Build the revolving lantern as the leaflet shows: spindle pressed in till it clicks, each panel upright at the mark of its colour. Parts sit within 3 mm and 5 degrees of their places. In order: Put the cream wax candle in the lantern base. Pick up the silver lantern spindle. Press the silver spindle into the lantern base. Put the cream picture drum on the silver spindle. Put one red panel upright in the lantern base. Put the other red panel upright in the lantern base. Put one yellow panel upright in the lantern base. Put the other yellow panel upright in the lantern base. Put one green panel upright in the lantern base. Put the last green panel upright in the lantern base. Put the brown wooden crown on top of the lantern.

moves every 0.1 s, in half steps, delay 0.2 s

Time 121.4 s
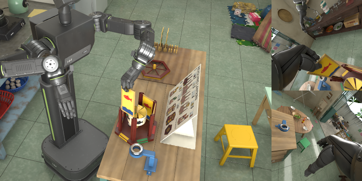C543 R438731465500600501552501414081t513490603i518589604m503590605r489590602l476588586e350698483 L501733501502600492577504564000t513468605i520454605m505456605r491464547l482465543e519705590

hold
L502498505500498500500
hold
L501502507
L498508508
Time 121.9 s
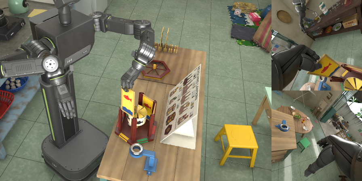C543 R438731465500600501552501414081t513490603i518589604m503590605r489590602l476588586e350698483 L501733501502600492577504564000t513468605i520454605m505456605r491464547l482465543e519705590

L494514511
L493518510
L498518504501500503500
L504516497504500505500
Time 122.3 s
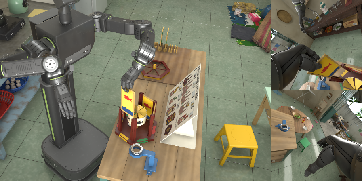C543 R438731465500600501552501414081t513490603i518589604m503590605r489590602l476588586e350698483 L500735501502600492577503564000t513468605i520454605m505456605r491464547l482465543e520706591

L506510497504500505500
hold
hold
hold
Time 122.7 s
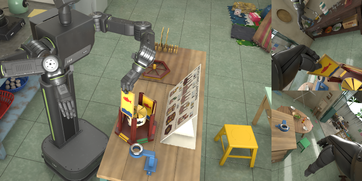C543 R438731465500600501552501414081t513490603i518589604m503590605r489590602l476588586e350698483 L501737501500600494577504564000t513468605i520454605m505456605r491464547l482465543e520707590

hold
L498516495505500498500
L499538486512500499500e478502468
L499572486e483514468
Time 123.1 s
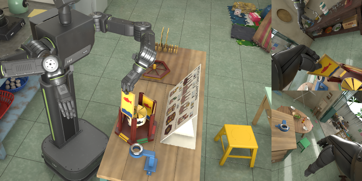C543 R438731465500600501552501414081t513490603i518589604m503590605r489590602l476588586e350698483 L501737501500600494577504564001t513468605i520454605m505456605r491464547l482465543e519707589

L500600491e493530483
L500622500
L500630504501500498500
L499626506
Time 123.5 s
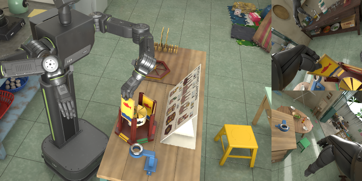C543 R438731465500600501552501414081t513490603i518589604m503590605r489590602l476588586e350698483 L501750498500600500577500564000t513468605i520454605m505456605r491464547l482465543e517711586

L500616504
L498592504
L498564504
L498536504
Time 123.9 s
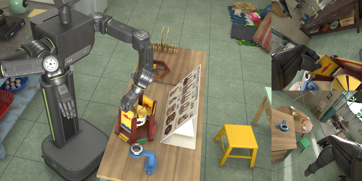C543 R438731465500600501552501414081t513490603i518589604m503590605r489590602l476588586e350698483 L501770499500600500577500564001t513468605i520454605m505456605r491464547l482465543e517722585

L501518503
hold
hold
L499500502
